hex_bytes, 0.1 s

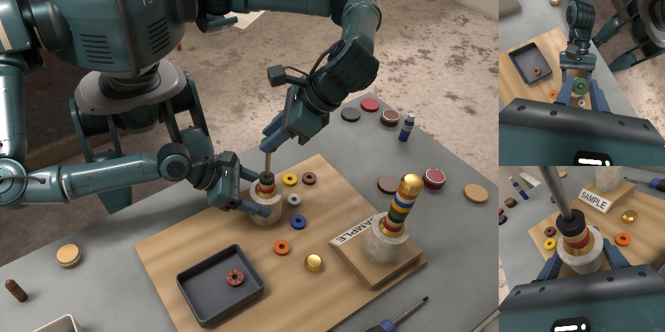R 33 715 543, 85 53 0, 0 -1 -100, 71. L 38 539 542, -56 82 9, 16 0 99, 30. Base. Camera 784, 0 75 66, 100 0 0

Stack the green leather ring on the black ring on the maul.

80080080080080080070B7F07FE817800800800FFF800800800
